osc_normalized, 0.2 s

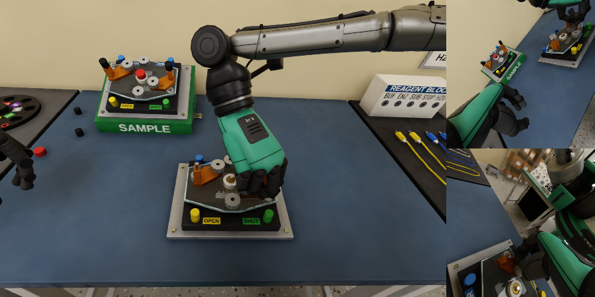R 376 -156 77, -4 -2 -100, -95 -32 4, 0, tips 20 51 116, 23 57 124, 8 52 121, -10 40 61, -21 40 55. L 427 203 110, 0 0 -100, -77 64 0, 21, tips 15 -28 125, 24 -65 126, 6 -64 126, -10 -40 66, -22 -39 60. Base. Head -16 32. Camera 175 -26 377, 69 -23 -69, -26 -96 5

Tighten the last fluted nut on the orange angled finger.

[0.000, 0.000, 0.000, 0.006, 0.004, -0.304, 1.00, -0.021, -0.123, 0.069, 0.011, 0.059, 0.028, 0.007, 0.063, 0.046, 0.001, 0.000, 0.008, -0.002, -0.002, 0.009, 0.000, 0.000, 0.000, 0.000, 0.000, 0.000, 0.55, 0.000, 0.000, 0.000, 0.000, 0.000, 0.000, 0.000, 0.000, 0.000, 0.000, 0.000, 0.000, 0.000, 0.000, 0.000, 0.000, 0.000, 0.000, 0.000, 0.000]
